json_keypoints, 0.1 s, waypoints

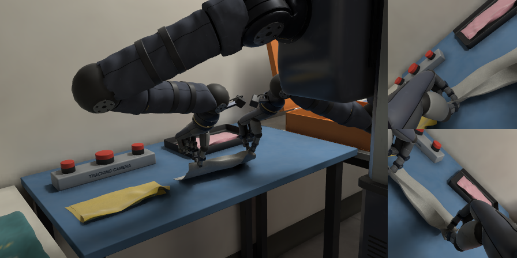R 356 2 66, 1 0 -100, 98 19 1, 0, tips 15 38 123, 17 53 124, 7 45 63, -10 43 56, -22 42 51. L 361 190 66, 0 0 -100, -100 -7 0, 0, tips 16 -38 123, 17 -54 124, 6 -45 63, -10 -43 56, -22 -41 51. Base. Camera -507 734 441, 82 -51 -26, -54 -84 -6
{"right": {"points": [355.6, 2.0, 186.1, 346.5, 0.4, 66.0, 366.1, 4.2, 66.1], "thumb": [14.8, 38.2, 123.0], "index": [16.7, 52.7, 123.7], "middle": [6.7, 44.8, 62.9], "ring": [-10.4, 42.7, 55.8], "little": [-22.1, 42.1, 50.8]}, "left": {"points": [360.6, 190.0, 185.6, 350.6, 189.1, 65.6, 370.5, 190.5, 65.6], "thumb": [15.6, -38.3, 123.2], "index": [16.8, -53.5, 124.0], "middle": [6.4, -44.8, 62.9], "ring": [-9.8, -43.0, 55.9], "little": [-21.8, -41.5, 51.1]}, "base": [0.0, 0.0, 0.000]}

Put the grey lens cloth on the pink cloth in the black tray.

{"right": {"points": [401.1, -1.5, 247.2, 392.6, -3.2, 127.1, 412.2, 0.6, 127.4], "thumb": [16.5, 50.7, 118.6], "index": [18.5, 41.3, 119.0], "middle": [6.6, 44.7, 63.1], "ring": [-10.2, 42.4, 56.0], "little": [-21.3, 41.0, 52.0]}, "left": {"points": [401.9, 188.5, 246.1, 391.9, 187.6, 126.1, 411.8, 188.9, 126.1], "thumb": [16.6, -52.4, 118.0], "index": [18.7, -42.9, 119.6], "middle": [6.3, -44.6, 63.1], "ring": [-9.9, -43.2, 55.7], "little": [-21.2, -41.0, 52.1]}, "base": [0.0, 0.0, -0.001]}
